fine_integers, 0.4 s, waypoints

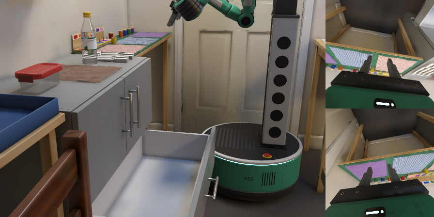R 483 -291 926, 47 -1 -88, 0 100 -1, 46. L 461 63 924, 47 0 -88, 0 100 0, 46. Base. Camera 57 2040 1127, 21 -92 -32, -98 -22 0
48302,-29078,92626,-36,26497,-87,4596,46051,6255,92410,25,26568,41,4596,0,0,0

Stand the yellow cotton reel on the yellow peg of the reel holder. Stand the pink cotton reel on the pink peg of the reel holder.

48728,-29099,92395,-35,26538,-90,4596,46480,6245,92197,20,26609,39,4596,7395,-3,0
